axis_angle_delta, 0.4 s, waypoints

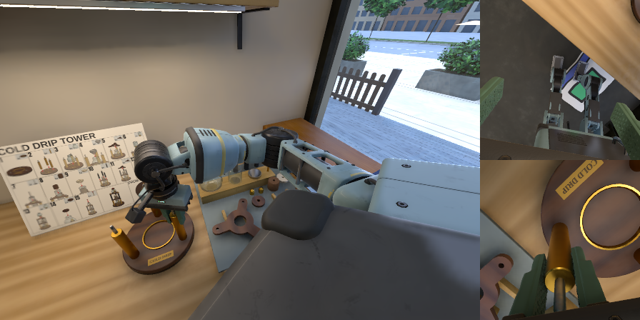R 474 -165 127, 0 0 -100, 83 55 0, 24. L 329 159 404, 0 0 -100, 0 -100 0, 110. Base. Head -50 38. Camera 155 -66 557, 51 -60 -62, -77 -64 0

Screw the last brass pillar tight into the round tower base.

right position: 0.0 0.0 0.0; rotation: 0.00 0.01 -1.00 42.6; gripper: 1.6
left position: 0.0 0.0 0.0
base: 0.0 0.0 0.0
head: 0.0 -0.1
